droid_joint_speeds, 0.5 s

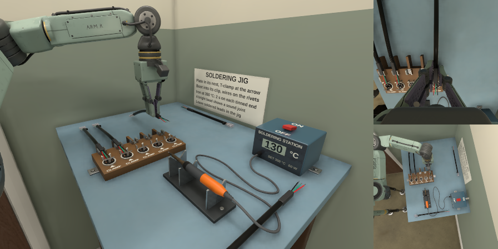R joints -79 112 76 107 -115 -96 -115, 640 157 94, 0 0 -100, 99 -11 0, 10. Torso joints 524. Base. Camera 325 -343 283, 62 68 -38, 74 -68 0

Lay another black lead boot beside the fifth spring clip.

[0.00, -0.08, 0.10, 0.10, 0.10, 0.09, -0.12, 1.00, 0.000, 0.000, 0.000, 0.000]
